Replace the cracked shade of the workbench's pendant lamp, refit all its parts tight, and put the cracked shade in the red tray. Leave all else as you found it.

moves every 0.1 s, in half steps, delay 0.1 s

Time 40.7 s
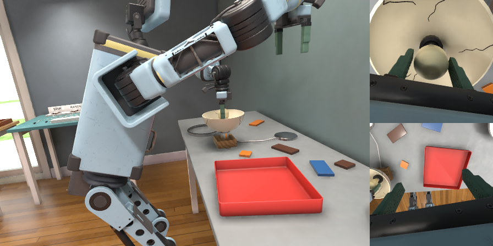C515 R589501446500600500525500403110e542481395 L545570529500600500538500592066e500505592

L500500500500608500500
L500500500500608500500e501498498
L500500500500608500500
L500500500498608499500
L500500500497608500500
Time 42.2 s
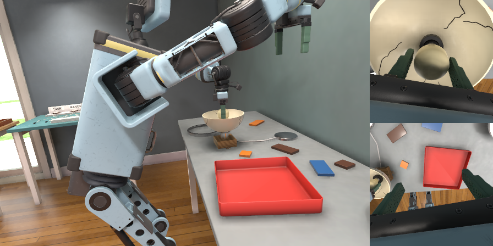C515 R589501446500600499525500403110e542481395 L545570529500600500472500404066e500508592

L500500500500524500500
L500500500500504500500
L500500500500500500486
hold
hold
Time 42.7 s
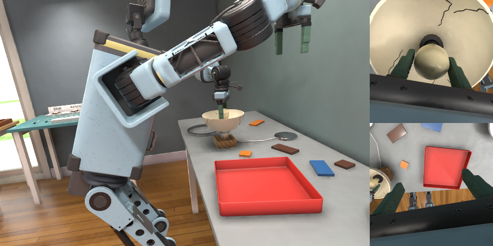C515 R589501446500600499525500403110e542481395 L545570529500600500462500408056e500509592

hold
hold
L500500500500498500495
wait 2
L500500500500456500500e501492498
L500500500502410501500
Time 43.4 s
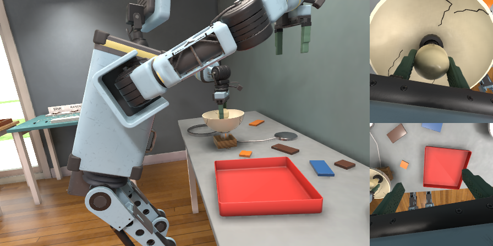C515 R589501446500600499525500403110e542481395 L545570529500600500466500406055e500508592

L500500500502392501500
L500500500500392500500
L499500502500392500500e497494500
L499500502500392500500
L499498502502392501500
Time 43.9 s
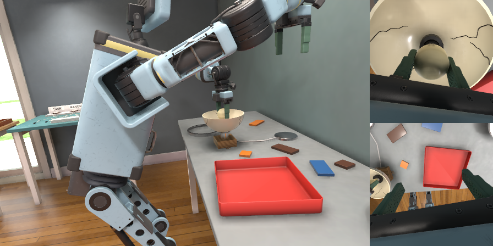C515 R589501446500600499525500403110e541481395 L545570529500600499553499415055e500507592

L499500502502392501500
L499496502502392501500e502490497
L499494502502392501500
L499494502503392502500
L499496502502400501500
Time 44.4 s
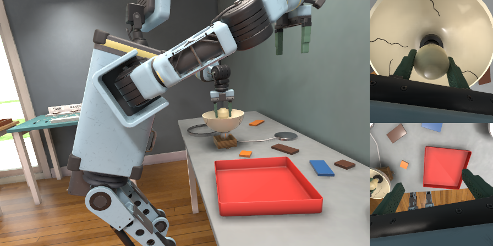C515 R589501446500600499525500403110e541481395 L545569529501600499599499510055e500506592

L497498500502438501500
hold
hold
L500500500499500502500
hold
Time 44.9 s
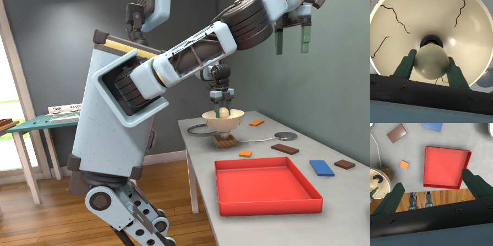C515 R589501446500600499525500403110e541481395 L545569529501600500589499546055e500506592

R498502503500502500460 L499498502
R491510516500508500460e497492500 L497486500
R483520532500514500460 L498472499e498478499
R474530551500522500470 L500460500
R467540565500530500500 L503452500
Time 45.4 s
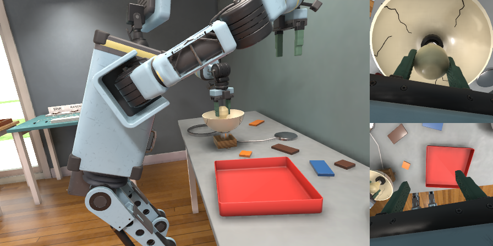C515 R587504449500600499520499402080e541480395 L544566529500600500589500546055e500504592

R463548572500534500500 L502436501
R463546577500536500500 L500418503
R460546577502536501500 L494418515
R460548577502536501500 L484430531
R460548577501536498500e507502540 L473454552
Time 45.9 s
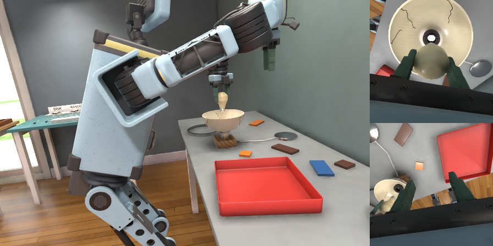C515 R577516469500600499488499401064e544483402 L544548531500600500589500546055e497495593

R461548578500536500500 L465478571
R460546577500536500500 L458492583e435502557
R460548577500536500500 L453498590e423504560
R461548576502536501500 L452502591
R461546576503536500500 L453500592
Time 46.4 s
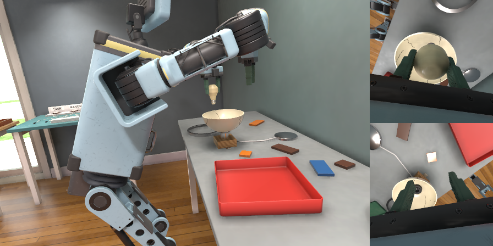C515 R565531492500600499453499412064e546486419 L533541553500600499589500546055e477495610

R461548576500536500500 L453502592
R461548578500536500500 L452502594
R461548578500536500500 L451502593
R461548576501534498500 L453502590
R461548576503534500500 L455502586e420512520
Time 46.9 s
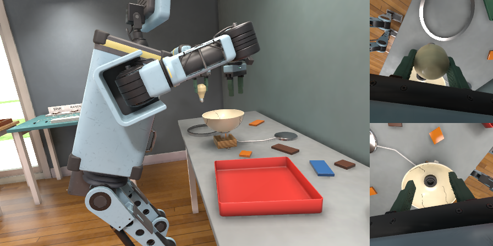C515 R554544513500600499426499433064e545490438 L520542578500600499589500546055e453502620

R463548572502536501500 L460502580
R469552562500534500500 L469500562
R476556545500532500500 L479500542
R488550523500524500500 L489498522
R496538509503522500500e498510509
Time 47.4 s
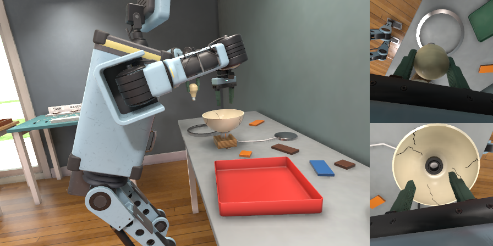C515 R545558529500600499409499459064e541497452 L511542595500600499589500546055e440504622

R499522502503552500500 L501500498
R500506500500586500500
R500500500500602500500
R500498500500604500500
R500498500500604500500
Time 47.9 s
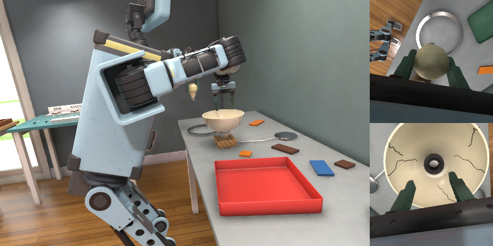C515 R545562529500600500403500525064e541495452 L511542595500600500589500546055e440504622

R500500500502604501500e495482504
R500500500502604501500
R500500500499606502500
R500498500499606502500
R500500500500604500500
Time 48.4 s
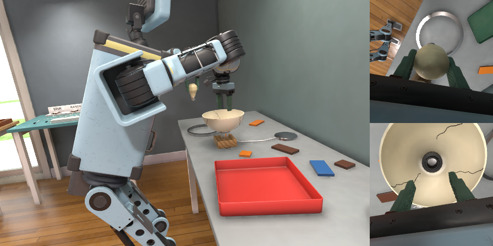C515 R545562529500600500467500595064e539491453 L511542595500600500589500546055e440504622

R497500500500604500500
R498500499500604500500e491480506
R500500500500604500500
R500498500502604501500
R500500500502604501500
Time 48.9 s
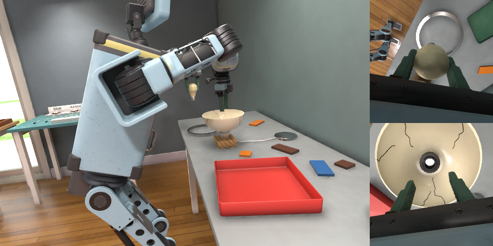C515 R545562529500600500561500579064e537486455 L511542595500600500589500546055e440504622

R500498500500596500500e484476511
R499500502499560502500
R499500502500522500500
hold
R501500498500500500500
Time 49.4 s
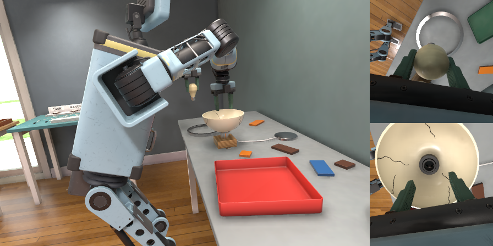C515 R545562529500600500594500534064e535483456 L511542595500600500589500546055e440504622

R501502498
R498516499
R497534500500498500500
R496556499
R496566499500498500500
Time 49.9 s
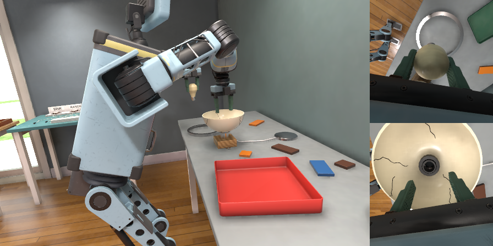C515 R545566529500600500594500534064e535485456 L511542595500600500589500546055e440504622

R494562498
R496550499
R498538499500498500500
R501530498
R500524500
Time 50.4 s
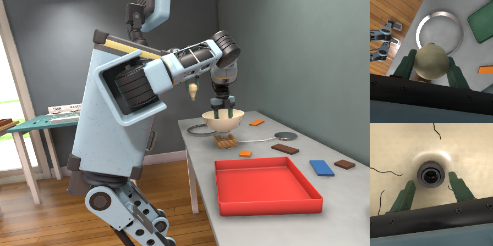C515 R543581529500600500593500536064e537494459 L511542595500600500589500546055e440504622

R500522500
R500514500
hold
hold
R500498500500500500485
